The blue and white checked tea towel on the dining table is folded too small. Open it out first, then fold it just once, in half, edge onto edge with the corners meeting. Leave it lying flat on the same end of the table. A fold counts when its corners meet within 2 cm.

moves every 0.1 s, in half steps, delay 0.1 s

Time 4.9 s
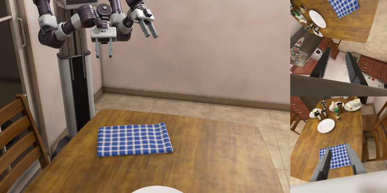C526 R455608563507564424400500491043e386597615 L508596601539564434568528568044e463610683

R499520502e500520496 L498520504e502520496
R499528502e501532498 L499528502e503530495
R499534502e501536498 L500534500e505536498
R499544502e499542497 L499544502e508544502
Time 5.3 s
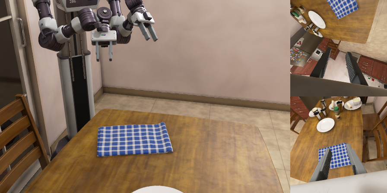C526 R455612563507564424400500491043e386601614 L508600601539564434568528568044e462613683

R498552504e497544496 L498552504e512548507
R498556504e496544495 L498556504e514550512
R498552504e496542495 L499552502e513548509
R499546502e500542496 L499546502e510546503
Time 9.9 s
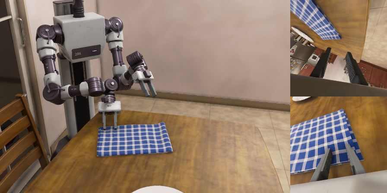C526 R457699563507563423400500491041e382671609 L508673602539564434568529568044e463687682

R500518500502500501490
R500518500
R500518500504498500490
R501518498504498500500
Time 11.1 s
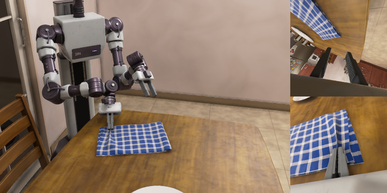C526 R458701562508563423400501490003e382669607 L508673602539564434568529568044e463688683

R503492490504496502500 L500500500
R513466480504492500500
R524444470503490499500
R529434468501488498500
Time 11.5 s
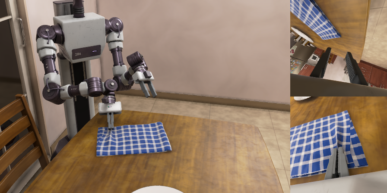C526 R460697559511565424401501487003e383670607 L508674601539564434568528568044e463688682

R535440462499482497500
R540450451499476497500 L498498504
R547468439501472498500
R553486433501472498500
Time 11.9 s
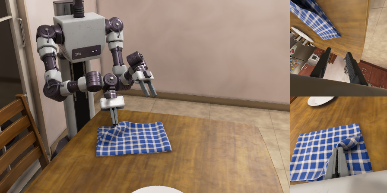C526 R467687550521564426403502474003e386663603 L508674601539564434568528568044e462688682

R553506429501472498500
R552522430500474500500
R550536434498476499500
R549540440498480499500
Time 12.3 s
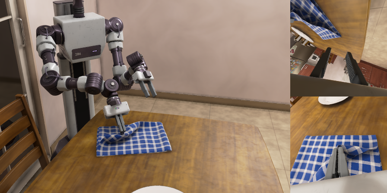C526 R478689536533565432409502458003e387649595 L508674601539564434568528568044e462688682

R530528462498486499500
R513510484
hold
hold
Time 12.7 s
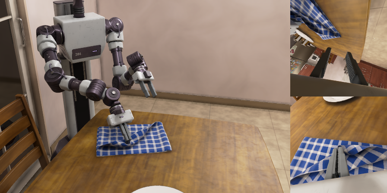C526 R483694529539565434413502451003e392644595 L508674601539564434568528568044e462688682

R498500504
hold
hold
hold
R498500504
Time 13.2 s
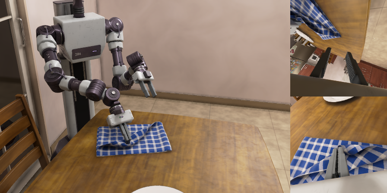C526 R483694530539564434413502451003e391645595 L508674601539564434568528568044e462688682

hold
hold
hold
R498494504500500500509
R497490505500500500521
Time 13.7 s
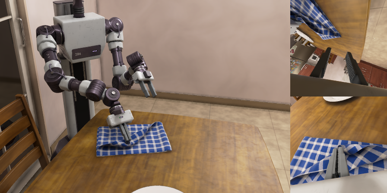C526 R483695530539564434413502451003e391645595 L508674601539564434568528568044e462688682

R494486506
R490482506498502499525 L496500500500502500500
R479470505 L489504494499504497500
R467458502500504500515 L481506489500508496500
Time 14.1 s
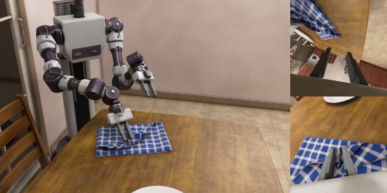C526 R482692530539564434413502451026e390645594 L508674601539564434568528568044e462688682

R448444499502506501500 L472510485502514492500
R435438498502510501505 L463512480500518491500
R417440493500512500500 L454516472501520489500
R406450488499514502500e450508491 L447518468501520489500
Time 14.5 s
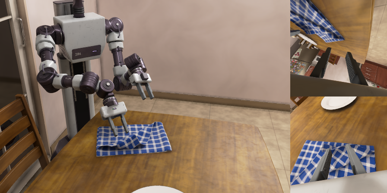C526 R473683530536564433411503455044e383643592 L503676598536563431575525562044e464689685

R393466478499518502500 L442518464504522489500
R389484474501520503500 L437516461504524489500
R390494472501520503500 L433514456503526490500
R391502474501520503500 L427516453503528490500
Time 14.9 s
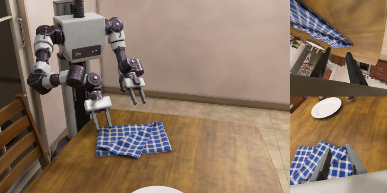C526 R457676527530564429407502463044e372645590 L494679592532562428583518553044e473688687

R401506480499520502500 L421518448501530489500
R412510486499520502500 L415518442501530489500
R424512493499518502500 L411520438500532488500e560448469
R431514497501516503500 L407520433497534489500e542448461
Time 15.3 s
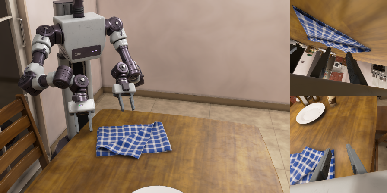C526 R434677522518564425403501477044e362648590 L477683580522561424593510535044e484681684

R435514498500516500500 L404522429495534488500e529448455
R441514500500516500500 L413520434493530487500e511454451
R461508501 L440510456496522491500e500470466
L475500484
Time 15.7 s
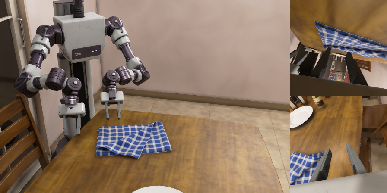C526 R421680521510564424401501488044e356651591 L459688567510558420599502514044e490671676

R500496504499502502500
L501496503
hold
hold
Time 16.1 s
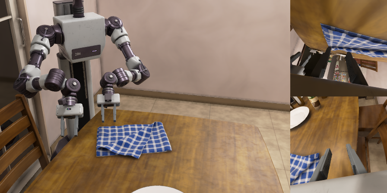C526 R420681521508564424401500490044e355651592 L456689564508558419600500509044e490670674

hold
hold
R500492504
hold
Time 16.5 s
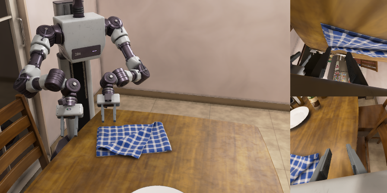C526 R419681520508564424400500490044e355651592 L456689564507558419600500509044e490670674

hold
hold
L495524502
L490550501
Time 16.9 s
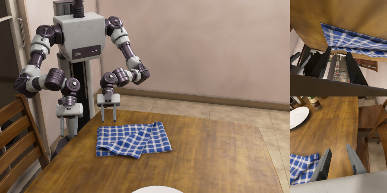C526 R419680520508564424400500490044e356651592 L456689564507558419600500509044e490670674

L492560502
L496548503498500499493
L499528502
L499510502500500500486
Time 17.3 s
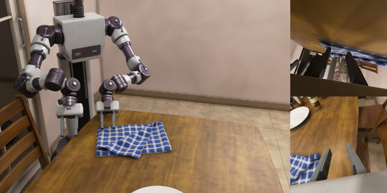C526 R419681520508564424400500490044e356651592 L455699564508558419600500510043e491670675

L502506501
L500506500502500501490
L500506500500500500490
L500506500500500500490
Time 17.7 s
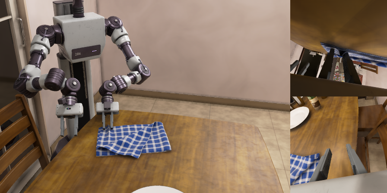C526 R419680521508564424401500490044e356651592 L454700563508557418600500509025e491670675

L502504501
L502504501502500501492
L501506498
L500506500502500501494
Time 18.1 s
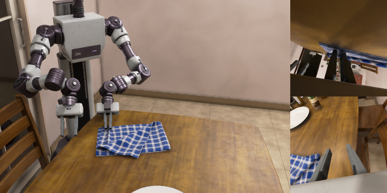C526 R419680521508564424400500490044e356651592 L455700563508557418600501510008e491670675

L497504501
L497506501
hold
L499504502
R501498503
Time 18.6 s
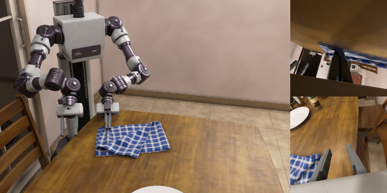C526 R419680521508564424400500490044e356651592 L455700562508557418600501510003e490670675

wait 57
L501500503500500500500
R503498504 L509476505496496503500
R505498507 L520450509494492506500
R508496511 L530428512492486511500e508504511
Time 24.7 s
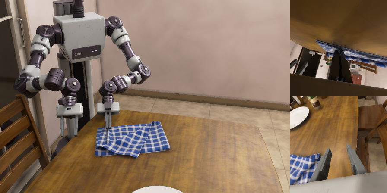C526 R420681520508564424400500490044e356651592 L456698563508556418599502511003e491670675

R508496514 L538426514490482515500
R509496516 L546430516488478518500
R510498519 L553434515486472522500
R513500523e520518509 L561438517484468525500
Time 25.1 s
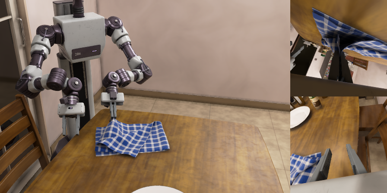C526 R421680522508564424401500490044e358652592 L464684565513551415596513523003e493671678

R516500525e526524512 L565442519482466529500
R517500527e530530516 L571444521478464531500
R518498530e534532516 L570444522476464532500
R518500530500500500500e537536525 L571444521473466533500
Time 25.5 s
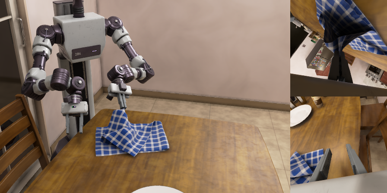C526 R424681527508564424401500490044e362657595 L476673568524544414584536541003e497671682

R518500533e540542531 L571446521473468533500
R523502538e542546536 L573454521473468533500
R528506545e541546541 L574460522473468533500
R533508552e537544541 L578468524472470535500
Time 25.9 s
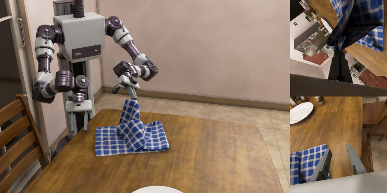C526 R428682532508564424401500490044e371665601 L489664572532536413565558548003e502669686

R537510557e525536537 L579472523472472535500
R540510561e516528529 L580478525472472535500
R543512562e510522524 L580480525471472537500
R543512562e511516517 L580482525469474536500
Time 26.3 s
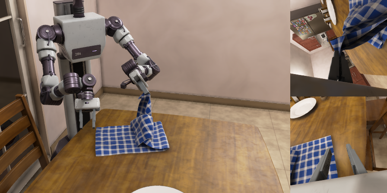C526 R436685543508564424401500490044e377674610 L506659577543528414536582545003e505670691

R543514562 L581480524467474535500
R544514561 L580480525467476532500
R544516561 L580480525464476533500
R544514561 L580482525464478533500
